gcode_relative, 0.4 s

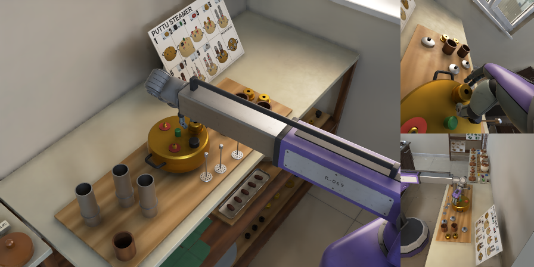R 738 203 132, -1 1 -100, -20 -98 -1, 53, tips 15 14 122, 24 81 123, 6 81 123, -8 31 77, -18 32 69. Base. Camera -201 689 1148, 62 -33 -71, -48 -88 -1

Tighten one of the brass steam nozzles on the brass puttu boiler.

G91 G1 X0.6 Y0.4 Z-0.8 A-0.2 B-0.4 C45.9 S52.9
M100 (little) -0.2 0.2 1.0
